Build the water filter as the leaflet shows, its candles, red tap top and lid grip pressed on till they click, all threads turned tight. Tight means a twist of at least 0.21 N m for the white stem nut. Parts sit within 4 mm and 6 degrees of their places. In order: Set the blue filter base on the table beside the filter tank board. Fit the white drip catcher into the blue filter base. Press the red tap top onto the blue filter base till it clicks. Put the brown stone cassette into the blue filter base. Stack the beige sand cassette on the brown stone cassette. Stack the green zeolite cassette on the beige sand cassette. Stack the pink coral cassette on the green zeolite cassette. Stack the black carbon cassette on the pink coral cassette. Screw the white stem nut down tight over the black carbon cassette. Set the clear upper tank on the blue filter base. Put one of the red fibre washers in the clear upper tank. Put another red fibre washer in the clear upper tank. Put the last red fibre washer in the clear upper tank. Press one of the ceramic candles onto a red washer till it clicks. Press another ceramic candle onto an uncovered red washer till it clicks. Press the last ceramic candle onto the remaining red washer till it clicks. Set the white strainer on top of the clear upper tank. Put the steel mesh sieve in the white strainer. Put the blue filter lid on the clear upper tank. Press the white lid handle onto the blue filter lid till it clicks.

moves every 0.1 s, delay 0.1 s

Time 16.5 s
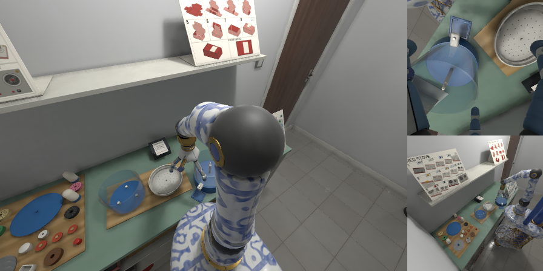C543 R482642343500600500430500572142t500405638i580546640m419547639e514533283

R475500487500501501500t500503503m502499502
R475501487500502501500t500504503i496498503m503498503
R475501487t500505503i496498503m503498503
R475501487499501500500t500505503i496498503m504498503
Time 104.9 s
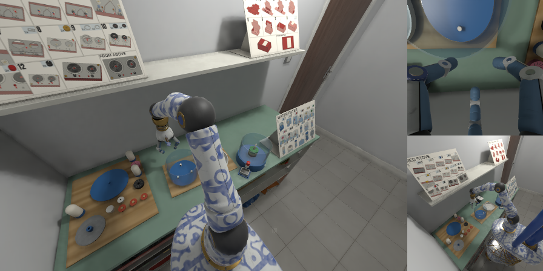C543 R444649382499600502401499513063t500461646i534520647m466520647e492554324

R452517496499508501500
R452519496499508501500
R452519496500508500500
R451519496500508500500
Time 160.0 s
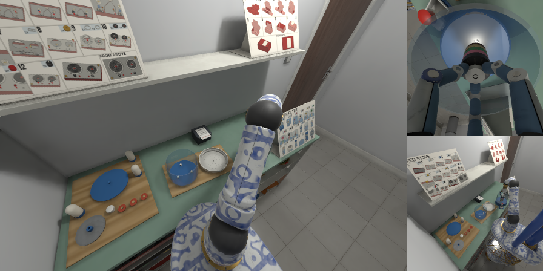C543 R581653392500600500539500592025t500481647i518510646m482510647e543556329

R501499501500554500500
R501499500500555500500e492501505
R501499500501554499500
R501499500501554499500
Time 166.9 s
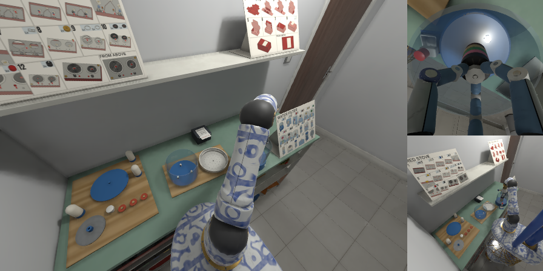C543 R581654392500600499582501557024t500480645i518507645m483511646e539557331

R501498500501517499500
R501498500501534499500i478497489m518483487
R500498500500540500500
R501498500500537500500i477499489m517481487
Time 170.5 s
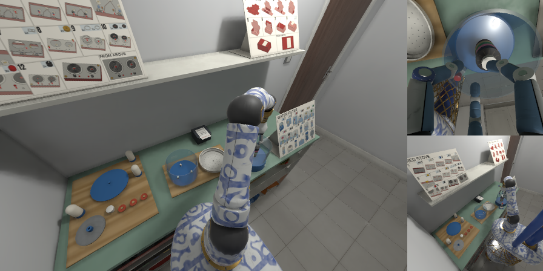C543 R569641389500600501598500480042t500470647i525515647m475515647e525548324

R450499487499486500500t500495500i505503500m495503500
R448501487499486500500t500498500i502501500m498501500
R448502487499487500500t500494500i505503500m495503500
R447504486499486501500t500498500i502501500m498501500
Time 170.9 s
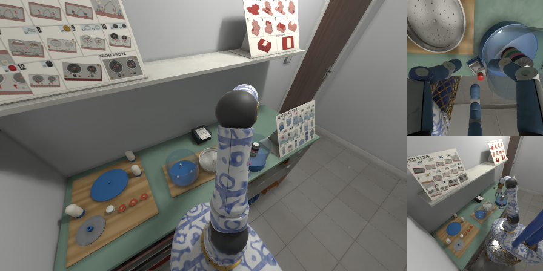C543 R549640384501600500600499498051t500466647i529517647m471517647e519543316

R447505486499486501500t500494500i506503500m494503500
R447504487500486501500t500499500i502501500m498501500
R447504486500486501500t500494500i506503500m494503500
R447504486499486500500t500498500i502501500m498501500
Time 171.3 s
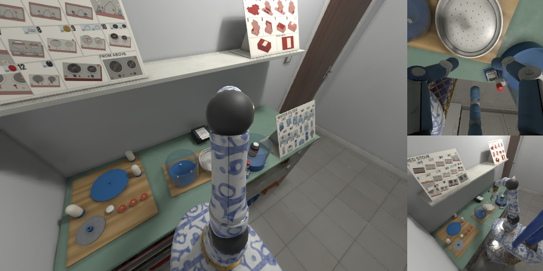C543 R525642378501600500598499520060t500462647i533519647m467519647e513539308

R448504487499486500500t500493500i506504500m494504500
R447505487500486501500t500498500i502501500m498501500
R447505486500487501500t500493500i506504500m494504500
R447504486500487501500t500498500i502501500m498501500
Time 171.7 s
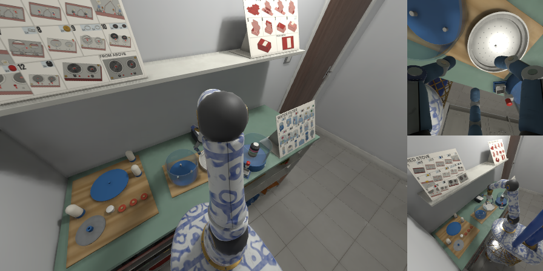C543 R499645371501600500590499543071t500457647i537522647m463522647e507538303

R448504487499486501500t500493500i506504500m494504500
R451504487499487501500t500494500i506503500m494503500
R460503489500489501500
R471502492500492501500
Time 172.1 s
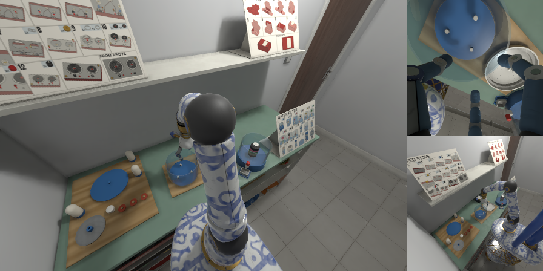C543 R477646365501600500580500560084t500450647i543525647m457525647e502539302

R485501496
R496500500500499500500
hold
hold
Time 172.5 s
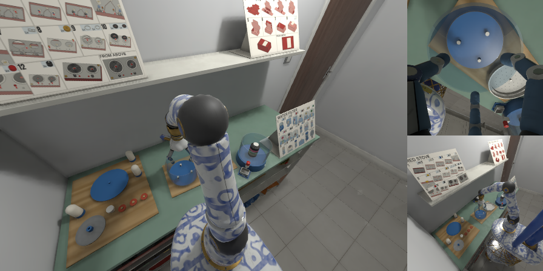C543 R471647364500600500577500564088t500448647i545526647m455526647e500539303

Rt500497500i503502500m497502500
Rt500491500i507505500m493505500
Rt500486500i512507500m488507500
Rt500483500i515509500m485509500
Rt500483500i516509500m484509500
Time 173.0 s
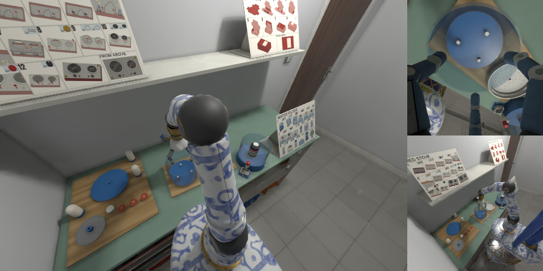C543 R471647364500600500577500564108t500438647i553531647m447531647e501539303

Rt500484500i516509499m484509499
Rt500483496i516509496m484509496
Rt500484493i515509492m485509492
Rt500481489i516509489m484509489
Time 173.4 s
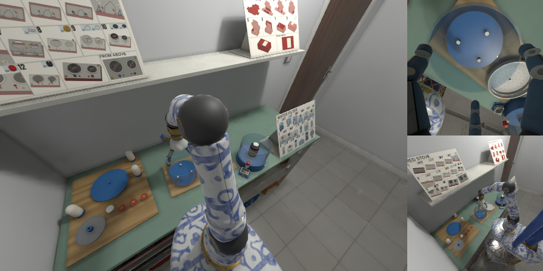C543 R471647364500600500577500564142t500419647i571541646m429541646e501539303

Rt500481486i517510487m483510487
Rt500482486i516509488m484509488
hold
Rt500495495
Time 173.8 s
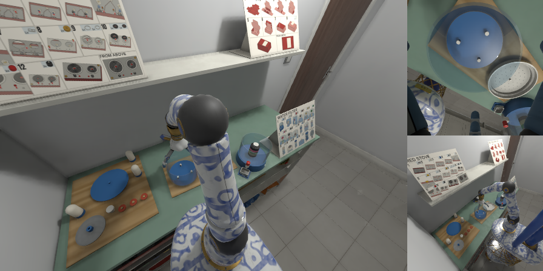C543 R471647364500600500577500564142t500396632i590552633m410552633e501539303

Ri502501498
hold
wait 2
R499510500e500503507
R497521501
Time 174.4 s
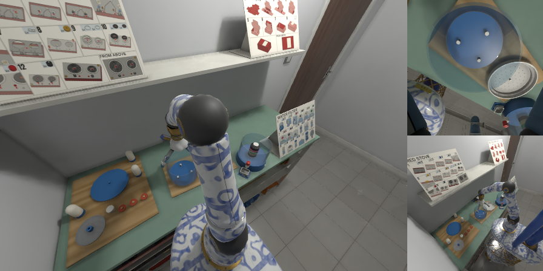C543 R471647364500600500577500564142t500392627i595555629m405555629e500539303

R497526501
R498526500t500503503i497498502m502499502
R500521500t500509508i492495506m508495506
R501514500t500512510i489494508m511494508
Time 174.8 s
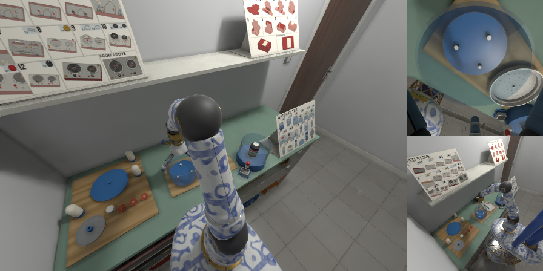C543 R470659364501600500577500564142t500393628i593553631m406554630e497543310

Rt500512509i489494508m510494507
R500501500t500502502i497499503m505497504
R500501500t500509505i490494507m508495506
Rt500519509i476486512m522487512
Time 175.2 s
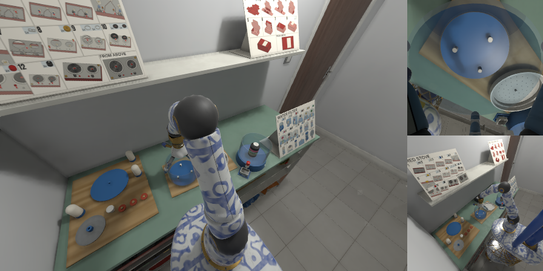C543 R470661364500600500577500564142t500400635i588551635m412551635e497543310

Rt500528511i464479514m534480514
hold
Rm533481514
Rm533481514
Ri467479514
hold
R501499500
R501488500
R504473501500501500500
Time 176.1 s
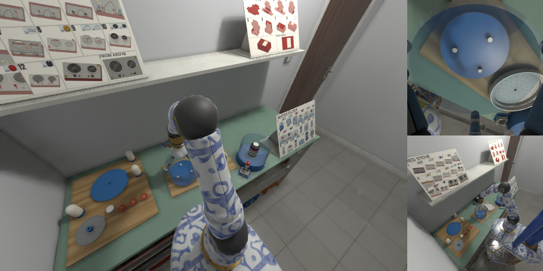C543 R470660364501600500577500564142t500402635i586550635m414550635e498542309

R517464504500504500500
R530462507500508500500
R539467510500510500500
R544472512500511500500
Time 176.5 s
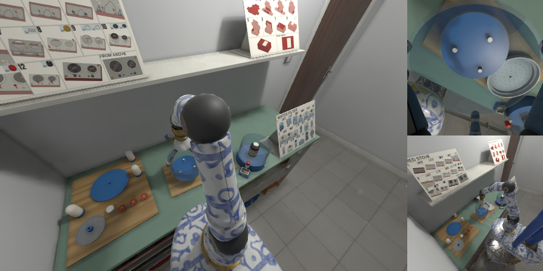C543 R479645367500600500582500557142t500402635i586550635m414550635e505538302

R546474512500512500500
R547475512500512500500
R546475512500512499500
R546475512500512499500
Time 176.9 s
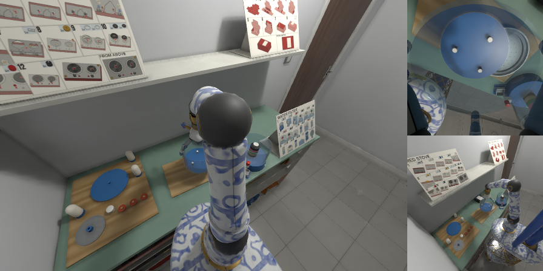C543 R500634372499600500591500542142t500402635i586550635m414550635e511536299

R546475512500512499500
R546476512500512499500
R546476512500512500500
R546477511500512500500
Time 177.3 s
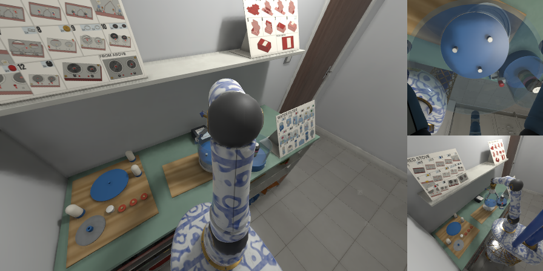C543 R518625377500600500596500526142t500402635i586550635m414550635e514536299

R548480511500512499500
R549485513500512499500
R549491513500513499500
R551495513500513499500
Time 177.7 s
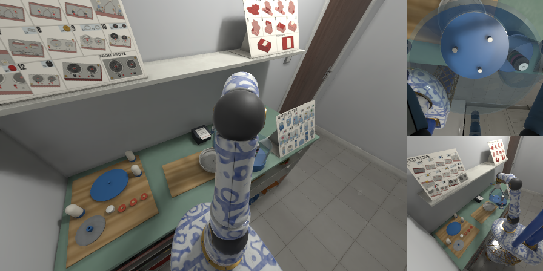C543 R539616382499600500600501508142t500402635i586550635m414550635e518538305

R552498513500513499500
R551499513501513499500
R550499513501513499500
R549499512501513499500
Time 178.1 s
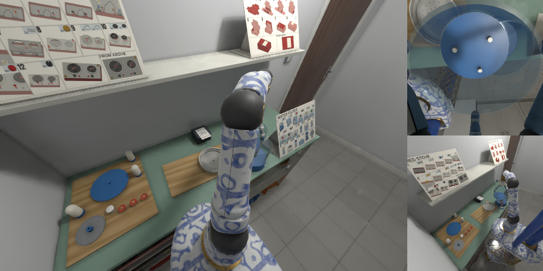C543 R565615389500600500599500485142t500402635i586550635m414550635e526546320

R541501510500510499500
R529502507500507500500
R515501503501504500500
R504500501
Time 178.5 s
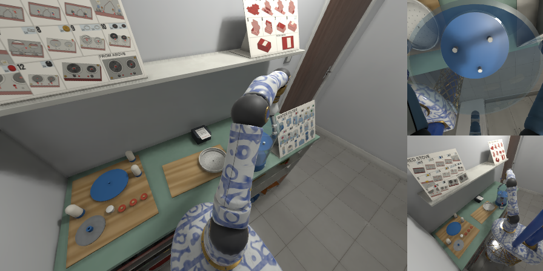C543 R580616392499600499596500472142t500402635i586550635m414550635e532552327

hold
R499498500500500499500
Rt500525510i467478514m533480514
R500500499
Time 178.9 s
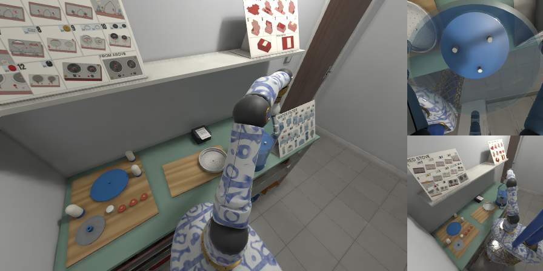C543 R581616393500600500596500471142t500402635i586550635m414550635e533552327

R500504499
R500508499
R499509499500501500500
R499508500
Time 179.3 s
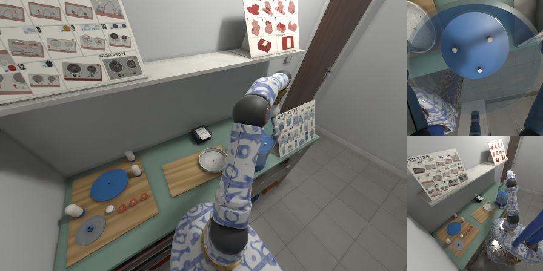C543 R581619392500600500596500470142t500401635i586550635m414550635e532552327

R500508500
R500508500
R500504499
hold
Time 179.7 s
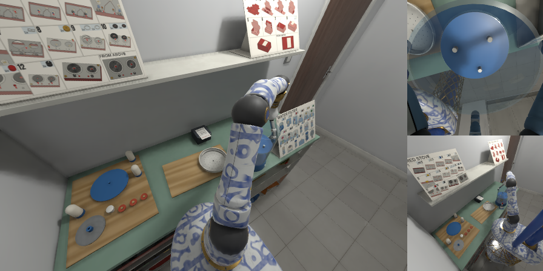C543 R581623392500600500595500470142t500401635i586550635m414550635e532552328

hold
R500500500t500518508i475484512m525485512
Rt500506503i492495505m508495505
Rt500499500i501500500m499500500
R500499500t500499499i501501499m499501499
Rt500499499i501501499m499501499
Rt500499498i502501499m498501499
Rt500496496i504502497m495503496
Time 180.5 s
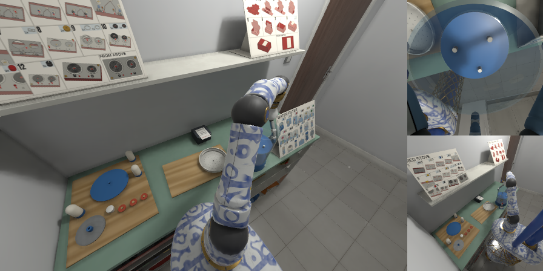C543 R581623392500600500595500470142t500399633i588551634m412551634e532552328

R500497500t500495496m496502497
R500485500t500497498m498501498
R497476498500499500500t500502502i498499501m503498502
R487479494500497500500t500504503i493496505m506496505
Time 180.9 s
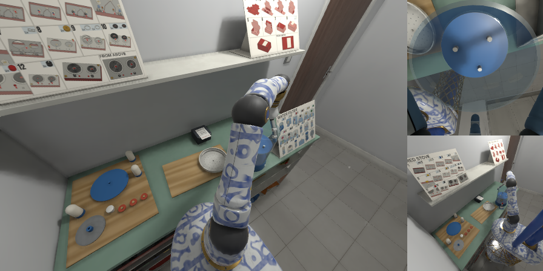C543 R581619392500600500595500470142t500395630i591552632m409553632e532551327

R477487490500495500500t500502502i497499502m502498502
R472495488500494500500m501499501
R471500487500494500500t500505503i493496504m507496504
R472501488499494501500t500502502i499499501m501500500
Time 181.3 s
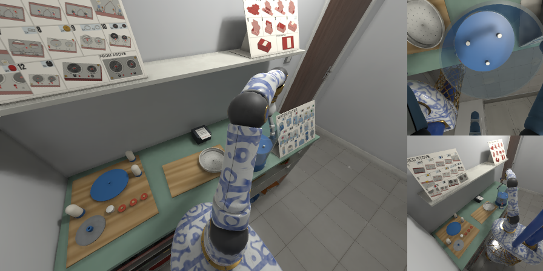C543 R571614388501600501597500477142t500397632i587550635m412551634e525545318

R472501488499494501500t500504504i497498503m503499502
R472502488500494500500i499499502m502499503
R471501487500494500500t500504504i495497504m504497504
R471501487499494500500t500506504m505497504
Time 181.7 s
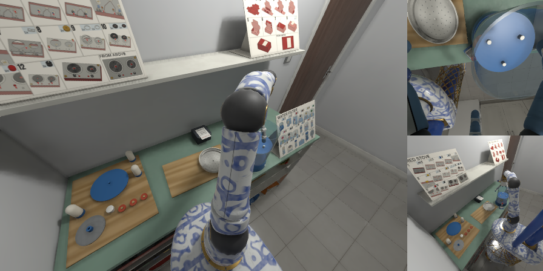C543 R560615383501600501599500486142t500401636i584548637m415549637e522541311

R471503488499494501500t500507504i495497504m506496504
R472504488499494501500t500507504
R471505488500494500500i496498503m505497504
R471506488500494500500t500503502i496498502
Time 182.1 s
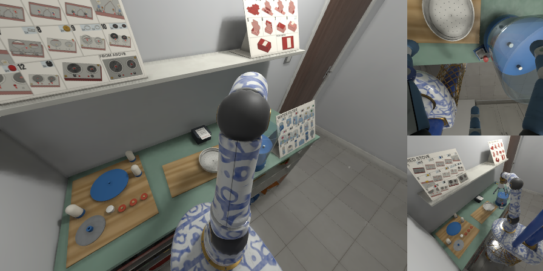C543 R545616377501600500600499496142t500409641i578545642m422545642e518536300

R471508488499494501500t500502502i495497503m504498503
R472510487499495501500t500502502m504498503
R471510487500494501500t500503502i497498502m505497502
R471510487500494500500t500504502i497498502m504498502
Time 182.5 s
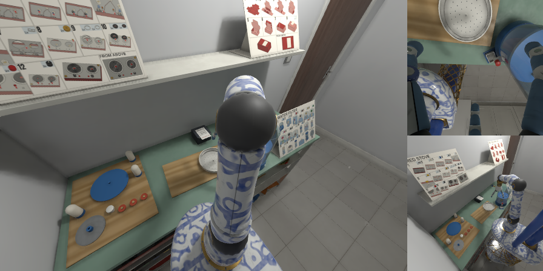C543 R534620372500600500600500504142t500412643i574543644m425543645e518535295

R471510488500494500500t500505502i497498501m505497501
R472510488500494501500t500504502i497498501
R472510488499494501500t500504502i496498501m505497500
R471510488500494500500t500504501i495498500
